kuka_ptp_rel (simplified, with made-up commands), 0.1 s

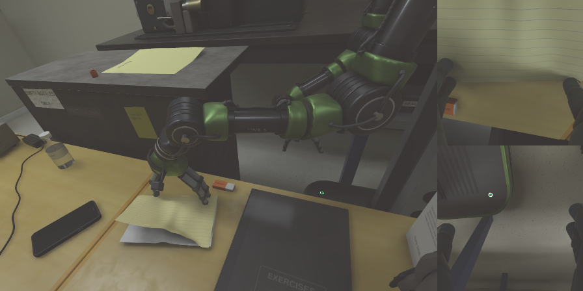R joints -30 0 66 21 -107 33, 275 -69 587, -11 -8 -99, 99 -5 -10, 126, tips 0 -75 146, 12 74 147, -12 74 147. L joints 28 10 90 13 -62 160, 543 444 785, -1 0 -100, 98 18 -1, 126, tips 0 72 146, 12 -71 147, -12 -71 146. Torso joints 611. Camera 252 729 1219, 38 -70 -60, -91 -38 -13

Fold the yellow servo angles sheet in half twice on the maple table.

L: PTP_REL {A1 0.07, A2 0.03, A3 -0.36, A4 0.09, A5 0.31, A6 -0.16}
L: GRIP(125.4)
